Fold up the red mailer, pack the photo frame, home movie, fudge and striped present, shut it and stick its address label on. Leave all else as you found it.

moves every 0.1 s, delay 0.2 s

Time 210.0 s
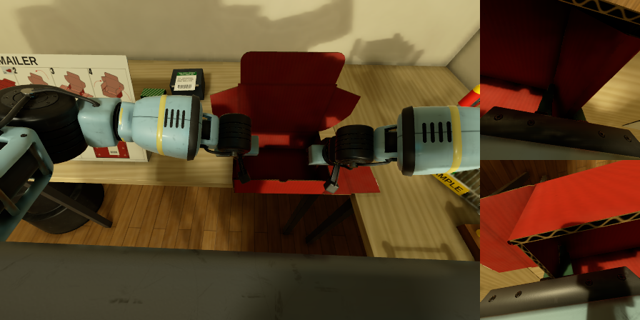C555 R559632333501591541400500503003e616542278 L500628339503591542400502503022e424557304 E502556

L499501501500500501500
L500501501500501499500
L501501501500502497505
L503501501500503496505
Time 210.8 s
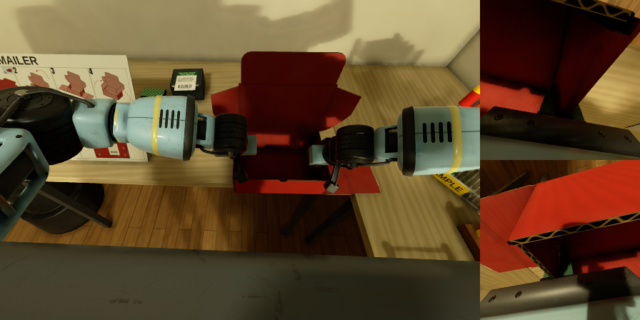C555 R559632333501591541400500503003e617542278 L500628339506590542400504505018e422557304 E502556

L503501500500496508500
L503502500500498504500
L503503500500499500500
L503503500499500499500
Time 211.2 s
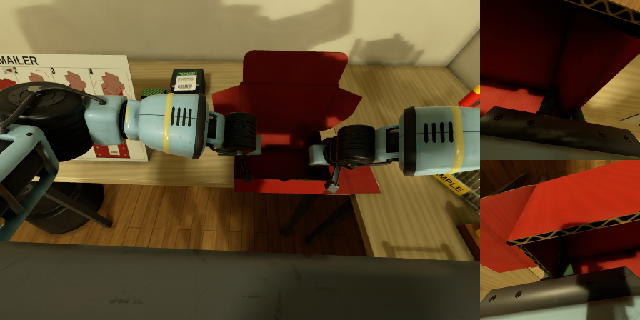C555 R560632333500591541400499503003e617542278 L500627340498590543400497502020e427556305 E502556

L503501500499501499505
hold
L504501500500500500505
hold
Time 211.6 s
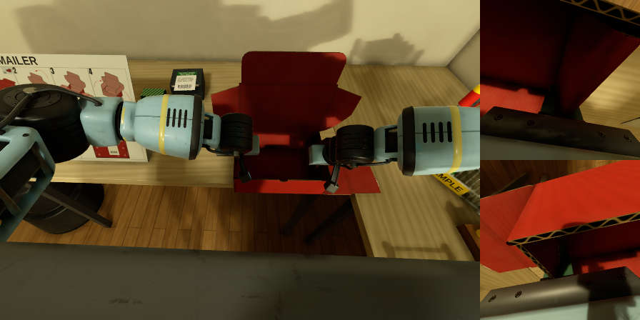C555 R559632333501591541400500503003e616542278 L499628339501590543400500503016e425557304 E502556

L504501499499500500505
L504500500
L504500500500500501505
hold
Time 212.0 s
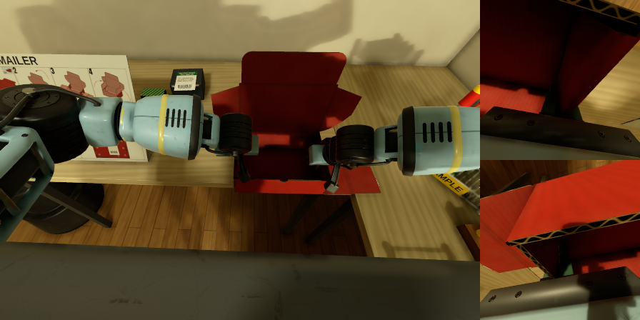C555 R559632333501591541400500503003e616542278 L499628339502590543400500503014e425557304 E502556

hold
L504501500500499500505
hold
L505500499499500500505
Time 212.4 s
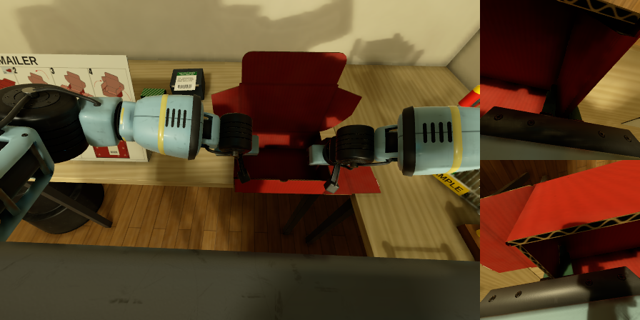C555 R559632333501591541400500504003e617542278 L499628340502590543400500503013e425557304 E502556

hold
L505500500499500500505
hold
L504501499500500499505
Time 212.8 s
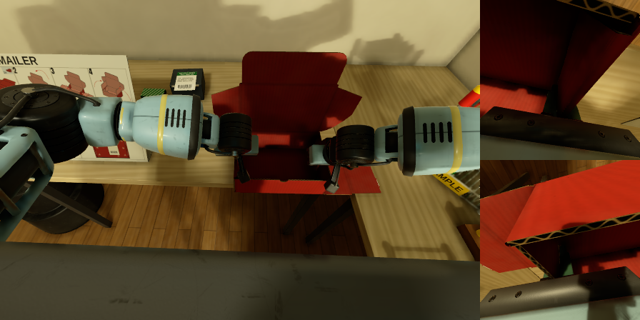C555 R560632333501591541400500504003e617542278 L499628339502590543400500503011e425557304 E502556

L504501499500501497500
L503500500500502495505
L502500500500503493500
L502500500500501496500
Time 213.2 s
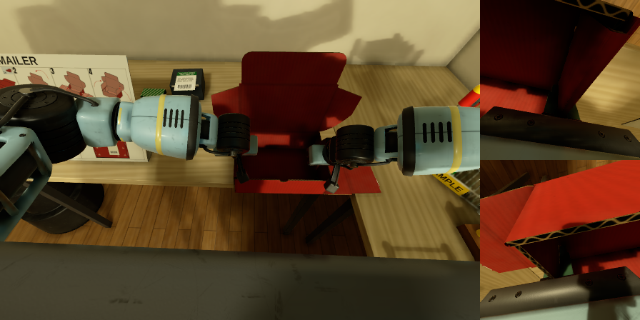C555 R559632333501591541400500504003e616542278 L499628339503590543400501504009e424557304 E502556

L502500500500499502500
L502500500500497505500
L502500501500495507500
L502501501500496506500
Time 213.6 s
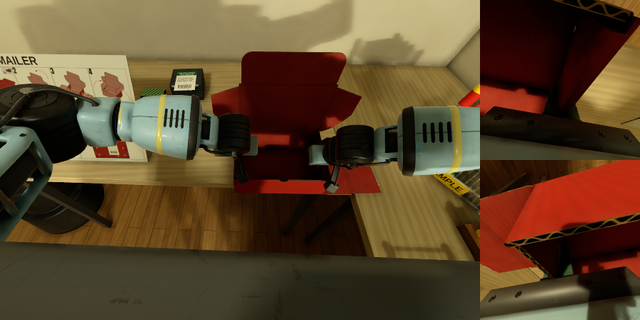C555 R559632333501591541400500503003e616542278 L499628339501590543400500504009e424557304 E502556

L502502501500498502500
L502502501500500500500
L501502501500500498500
L501501500500500498500
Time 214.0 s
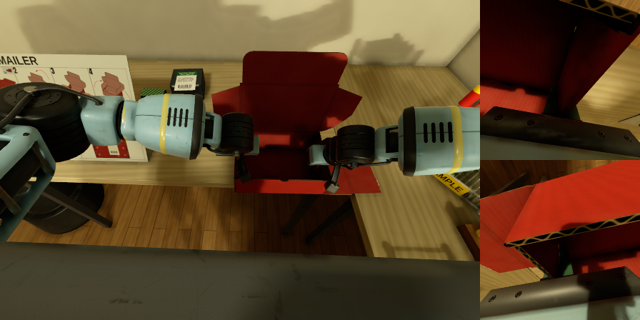C555 R559632333501591541400500503003e617542278 L499628339500591543400498503009e426556305 E502556

hold
L502500501
hold
R499507499501499500509 L502500501500500500509
R499508500 L502502501
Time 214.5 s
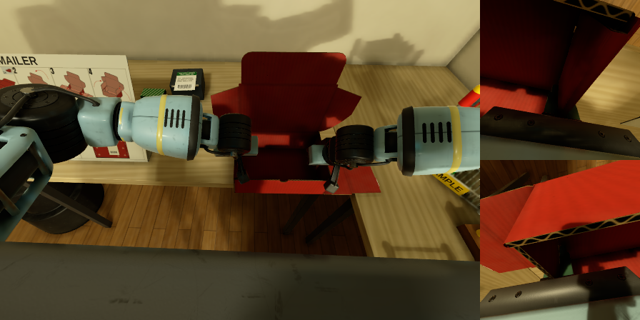C555 R559633333501591541400500504003e616542278 L499628339501590543400500503009e424557304 E502556

L502504501
R500508501501499500509 L502506501
R500509501 L502508500
L502510500
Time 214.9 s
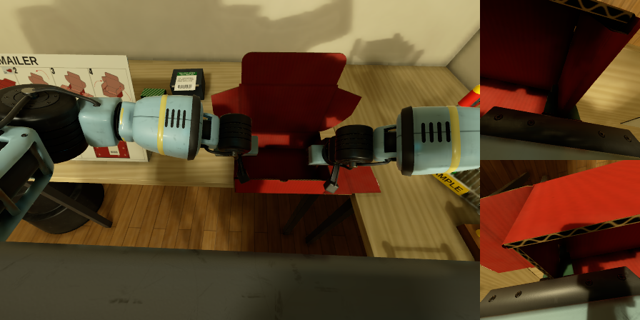C555 R559633333501591541400500503004e616542278 L499628340501590543400500504010e425557305 E502556

R501509502 L502510501
L502508501
L502509501
L502511501
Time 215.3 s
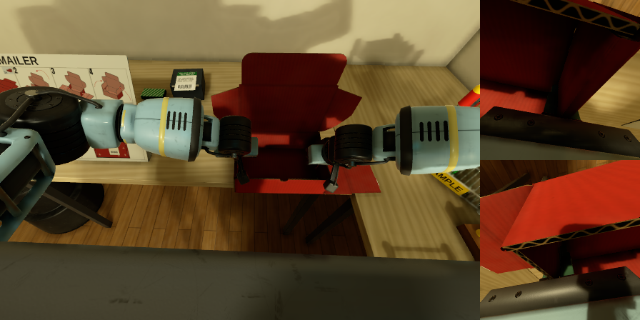C555 R559633334501591540400500503004e616542279 L499630340501590543400500504010e425558305 E502556

L502512502
L502513502
L502514502
L502514502500499500509
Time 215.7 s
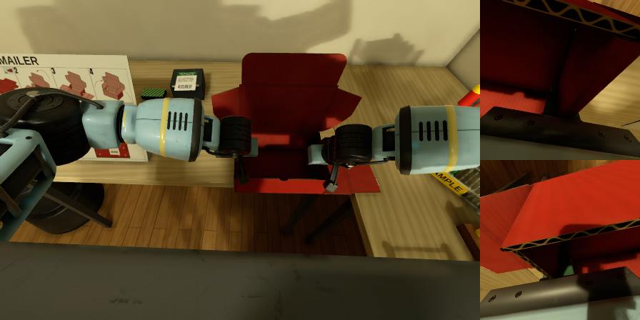C555 R559633334501591540400500503004e616542279 L499630340501591542400500504010e425558305 E502556

hold
hold
hold
L501514503
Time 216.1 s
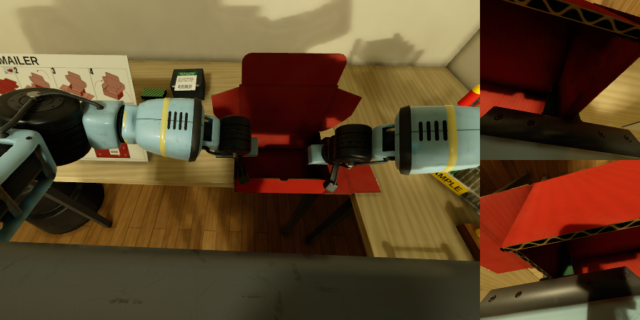C555 R559633334501591540400500503004e616542279 L499630340502591541400500503010e425558305 E502556

hold
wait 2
R500504501501500500506 L501510502501500500506
R498501500500500500500 L501507502
R493500501 L500504501500500500500
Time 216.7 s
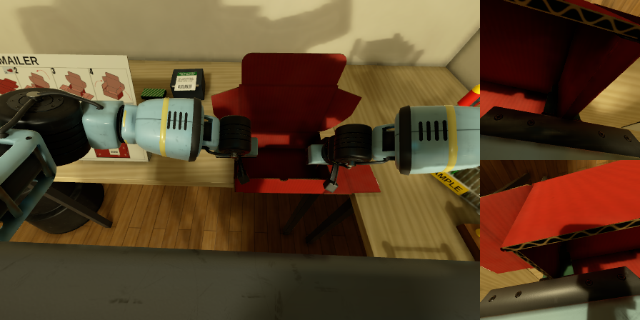C555 R559633334501591540400500503004e616542279 L499630340502591541400500503010e425558305 E502556

R487500501e491498507 L499501501
R481500501 L494500501
R476500500 L489500502
R472501499501498502506 L485500501
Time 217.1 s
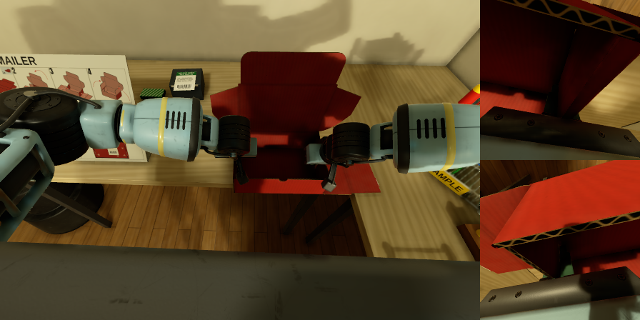C555 R557633334503592539400501504004e614541280 L498630339501591541400500503009e424558304 E502556

R467501500 L482500501500501499500
R465501500501497502506 L478501502
R464501499501497502506 L474501502
R464501499501498502506 L472500502
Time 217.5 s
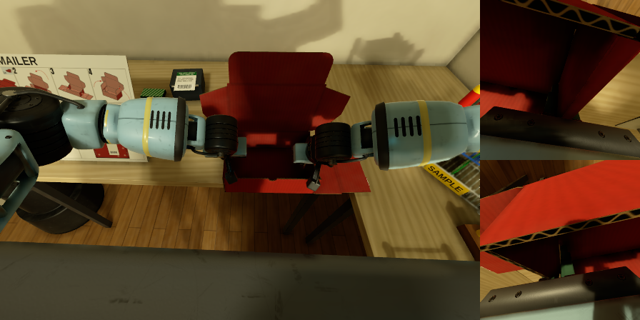C555 R549633334504592540400502506006e607543285 L490630340501591541400500504009e417557303 E502556

R465500499 L471500502501501500500
R466500499e477502510 L471501502
R466501499 L470501502500501499500
R466501499500498502500 L469501502
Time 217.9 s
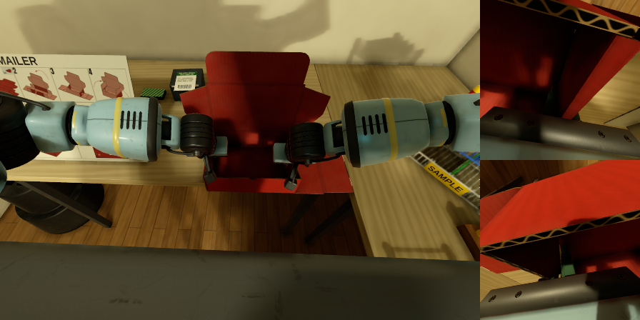C555 R535633335505592540400502507006e597545291 L477630341502591541400500505009e405555300 E502556

R467501499 L469501502
R468501500 L469501502
R469501500 L470501502500501500500
R473501499 L473501502
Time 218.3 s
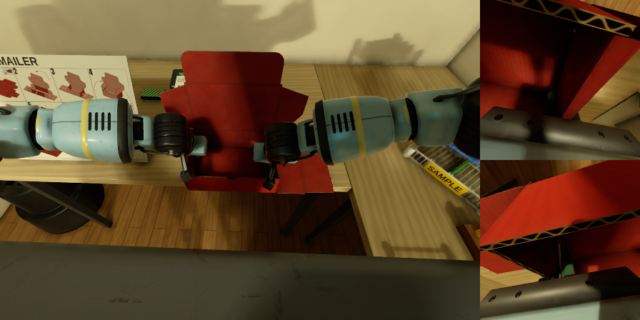C555 R523633335504592540400502507006e586546295 L464631342503591541400500506009e394554294 E502556

R478501499501499501506 L477500502
R482501500 L480500502
R485501500 L484501502
R491501499501499501506 L491501501
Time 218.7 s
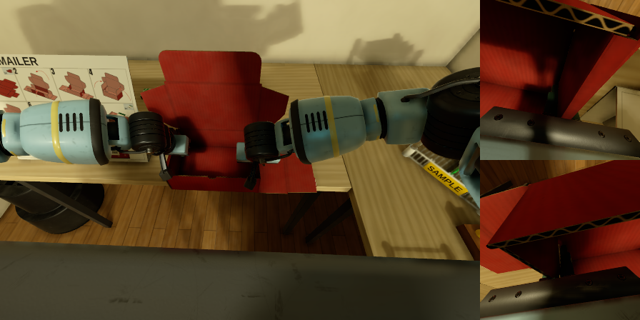C555 R512633336504592540400501507004e577548297 L452631343503591541400500507009e385553289 E502556

hold
hold
R498501500
hold
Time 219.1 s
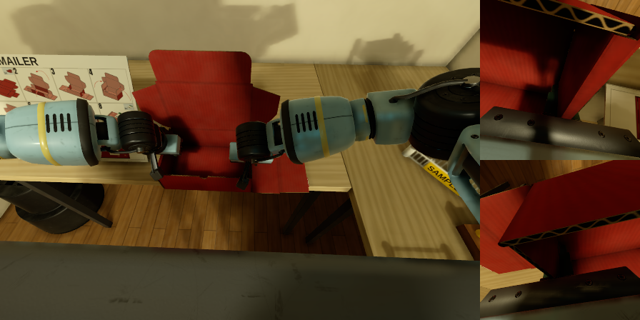C555 R508633336503592540400500507003e574549298 L448631343503591541400500507009e382552287 E502556

hold
R497499500502499500515
R495498500503500500500
R491496500
R490491497501500500506
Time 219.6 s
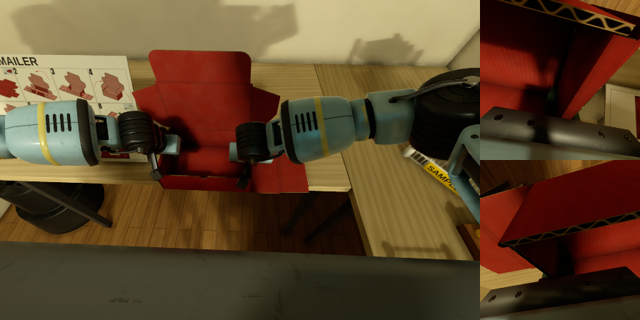C555 R507633336503591541400500507013e574549298 L448631343503591541400500507009e382552287 E502556

R493472488499500500500
R497455478497500501540
R503453475495501503540 L500502500
R509462477493502507536e526476495
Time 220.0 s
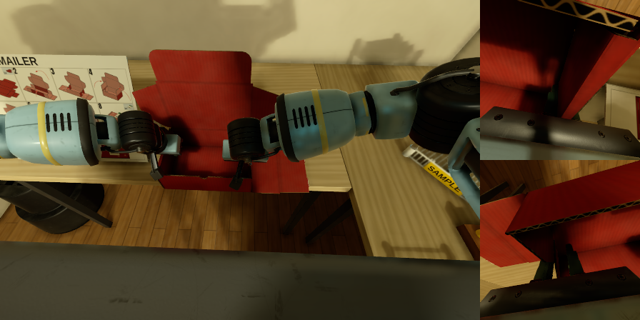C555 R504624332503591541400500507031e572546298 L448631343503591541400501507009e382552287 E502556

R518479481490505514500 Le500499501
R525495483487508521500
R528502485486509524500
R528503485486509524500
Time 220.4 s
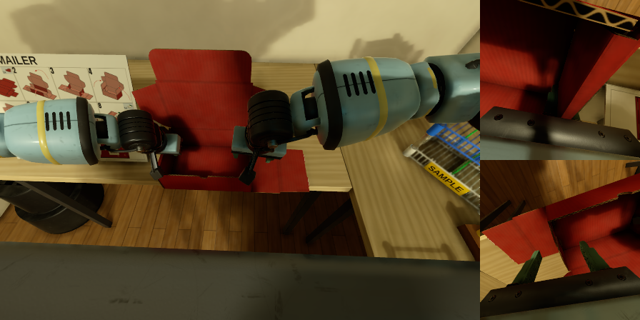C555 R509610322490595530402485513074e585536295 L448630343503591540400501507009e383551287 E502556

R527501485486508524500
R528501485486508524500 L500503500
R528501486486509524500
R528500487486509524500
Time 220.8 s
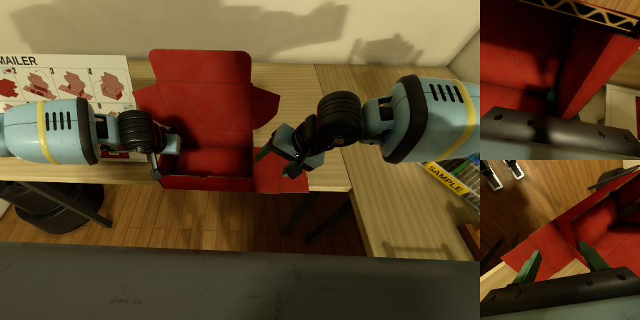C555 R521611315458589514417455532074e612545281 L448630343503592540400500507009e383551287 E502556

R528499487487508523500
R526499486487509522500
R520504484487516515500
R513510481487522507500
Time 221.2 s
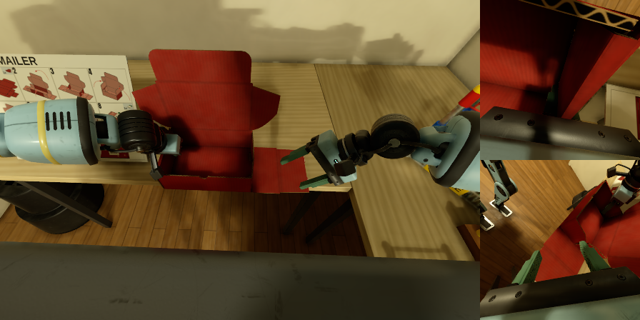C555 R532611310433574507439439551074e629553261 L448630343503592540400500507009e383551287 E502556

R509513478486524504500e513494475 L500504501
R509514479486525503500
R510514480487524502500
R509514480487523502500
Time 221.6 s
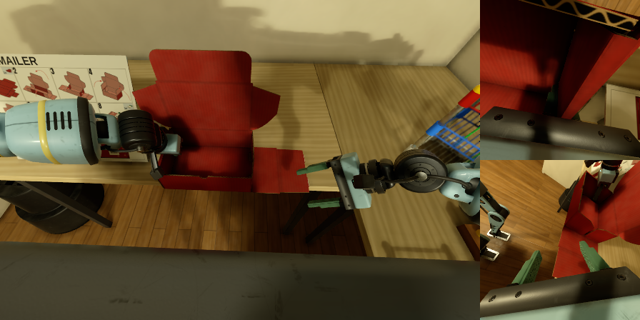C555 R539615301425564517472446579074e637554247 L448630343503592540400500507009e383551287 E502556

R507520482487521502500e505508482
R505529485487519503500 L500505501
R503538490488515503500
R500544494490511503500
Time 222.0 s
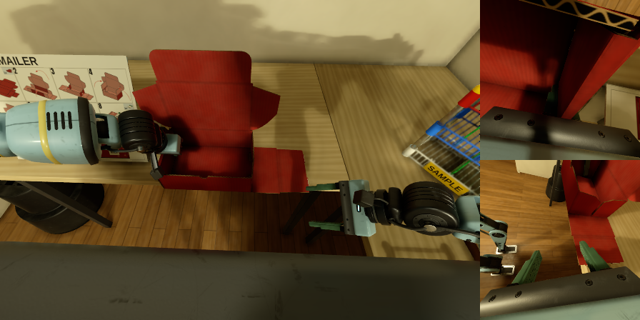C555 R543623292431566529503463593074e640555238 L448631343503592540400500507009e383551288 E502556

R499548498494506502500
R500547501498502501500
R501533508 L499506501
R500516516
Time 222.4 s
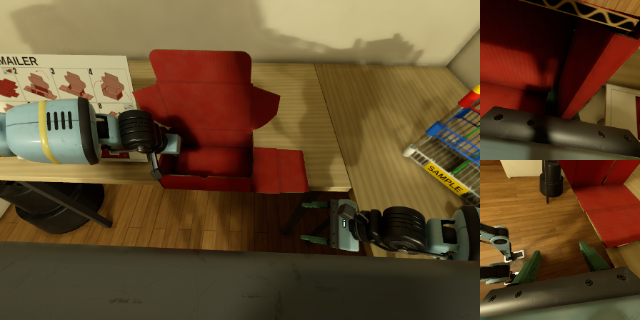C555 R543640290432567530517474595074e638564239 L448631343503592540400500507009e383551287 E502556

R500506521
R500504521e493493522
R500503514e495494517
Re498498506
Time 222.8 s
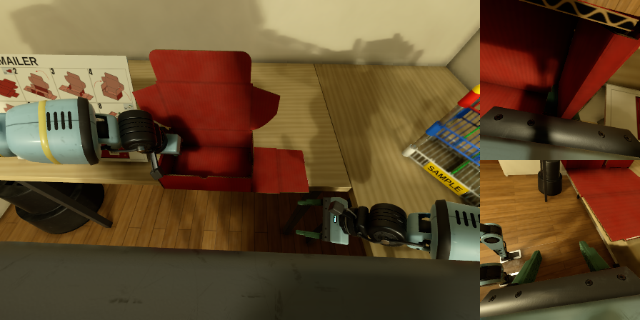C555 R543650296432567530517474595074e634568245 L448631343503592540400500507009e383551287 E502556

hold
hold
R500485500500499500500 L500507501
R500469501501498500500 L500508501
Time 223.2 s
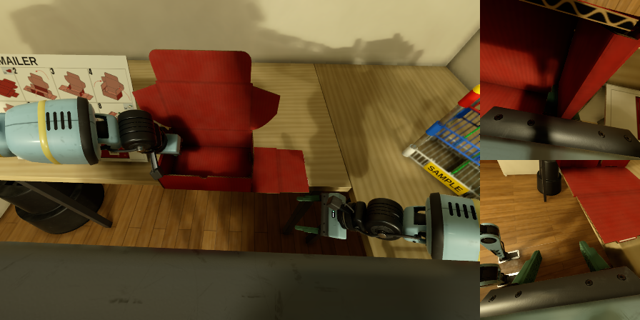C555 R543650299432567530517474595074e633566250 L448630343503592540400501507009e383551287 E502556

R500464501504495499500 L499509500
R499466502506492498500
R497471505508487498500 L499510500
R495477507510483498500e500486506
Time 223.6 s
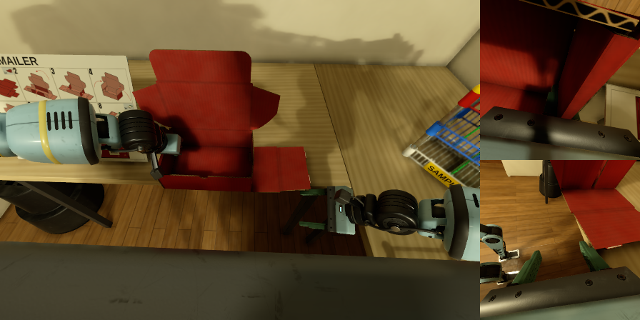C555 R543638299431567529512470595074e635560248 L448630344503592540400500507009e383551288 E502556

R489481513512481498500e497499507
R482485520512479497500e491507516
R475487526513477498500e484510526 L502510500
R475489529514476498500
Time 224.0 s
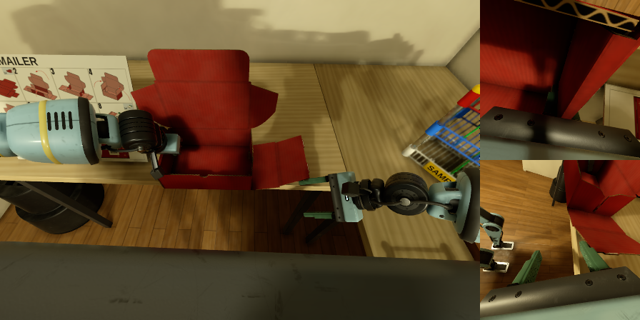C555 R541628303427565522487456589074e636554250 L447631344501592540400500505010e383551288 E502556

R476489529514476498500
R477489529513477498500 L505509499502504498506
R477487528510482499500 L505509499503505497506
R475483523505491500500 L505509499503505497506
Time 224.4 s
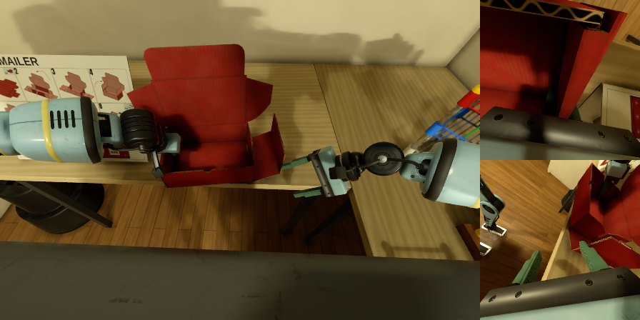C555 R532622314424564509458440568074e629558260 L446631344499592539400498502011e384551288 E502556

R472482517 L504509499502505498506
R472486512
R472491508
R472494506e483493518
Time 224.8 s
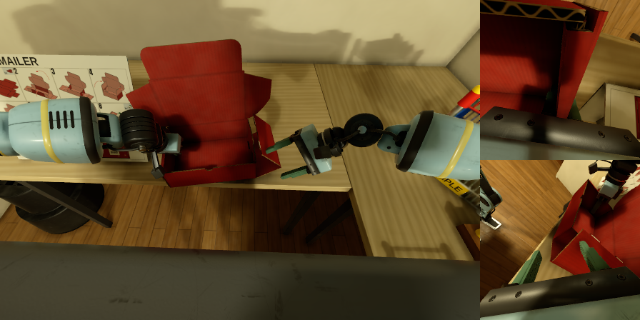C555 R521615322423564504450435557074e621559270 L448631344502592540400500506012e383551288 E502556

R473497506500500499500
R474501509501500498500
R480504509
R490503506
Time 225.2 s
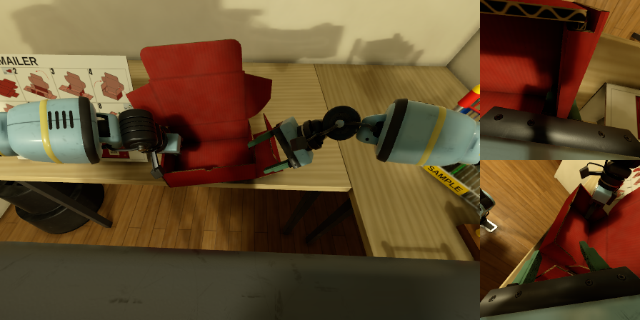C555 R510613325424565504449436557074e614556278 L448631344502592540400500506012e383551288 E502556

hold
hold
R504492499500500500500 L501508499502501499492
R511483495 L500506499501501499500
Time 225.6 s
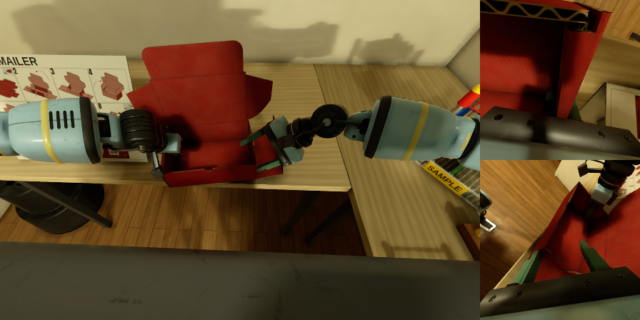C555 R506613326425566505448437557075e609556282 L447631344501592540400499505012e383551288 E502556

R522479489 L500505499501501500500
R531480484 L499503500
R535480482 L499501501500500501500
R536483479499501500500e531488469 L498500501
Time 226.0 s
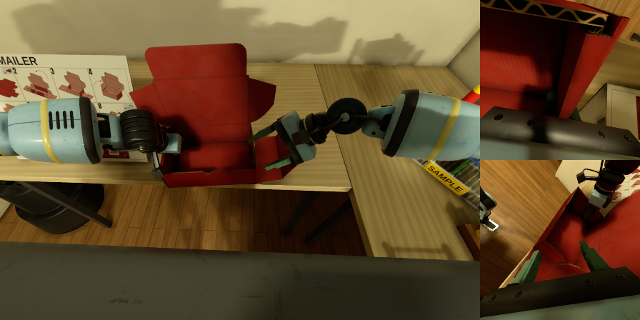C555 R513606323425566505448437557074e615553278 L448631344502592540400500506010e383551288 E502556

R531499472495509501500e528492467 L499499500
R525517465490517501500e526498465 L500499499501500500500
R523525463489520502500e523500464 L501500498
R523526463489520502500
